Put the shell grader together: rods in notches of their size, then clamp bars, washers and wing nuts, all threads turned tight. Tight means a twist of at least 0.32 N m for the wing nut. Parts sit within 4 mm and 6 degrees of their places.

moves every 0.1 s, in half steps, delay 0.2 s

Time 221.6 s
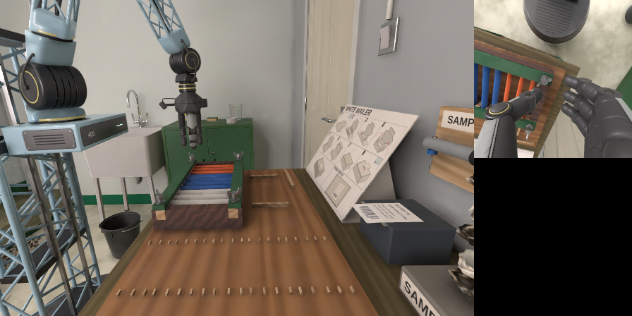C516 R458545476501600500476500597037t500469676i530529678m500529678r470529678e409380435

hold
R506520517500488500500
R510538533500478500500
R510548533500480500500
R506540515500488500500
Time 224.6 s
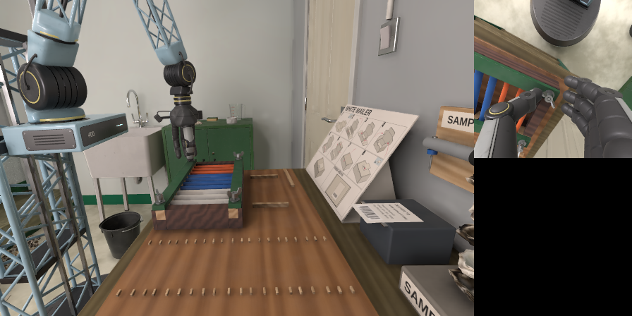C516 R452555471501600500464500593038t500468676i530529678m500529678r470529678e416383434

R493500547t500501500
R513500547t500502499
R528500539t500503499
R541500524t500503499
R549500507t500503500
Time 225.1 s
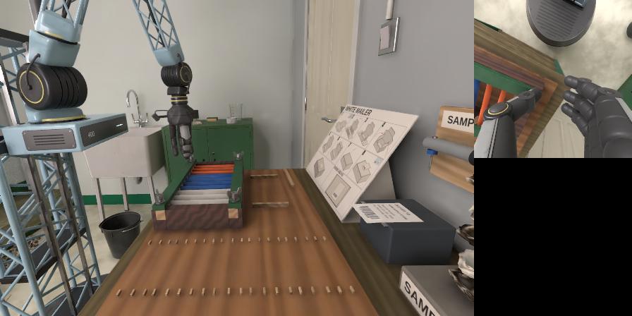C516 R449555480501600500464500593040t500466676i530529678m500529678r470529678e417382441

R547500485
R539500468
R521500455t500499501
R503500451t500498501
R481500456t500497501
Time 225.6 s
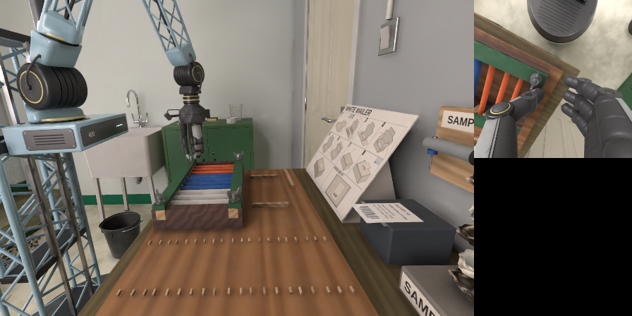C516 R460555480500600500464500593034t500472675i530529678m500529678r470529678e422386438

R468500463
R456500481t500497500
R451500497t500497500
R456500519
R465500534
